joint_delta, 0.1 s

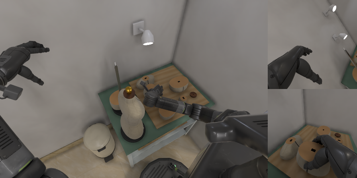R joints 30 26 -34 102 -20 -114 129, 509 -333 826, 54 -20 -82, -23 -97 9, 85, tips 16 -2 125, 21 97 125, 4 99 125, -13 98 122, -28 93 107. L joints 100 22 -30 51 87 -77 -29, 644 144 1316, 33 -47 -82, -47 67 -57, 96, tips 15 12 123, 21 -106 124, 4 -106 125, -13 -107 122, -28 -104 102. Torso joints 269. Base. Camera 164 170 1640, 44 -41 -80, -72 -70 -3

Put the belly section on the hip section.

R499514505519513509482485t501537499i499479501m500489500r501494501l500500500 L500500500501500500500500i500500500m500500500 B500500500
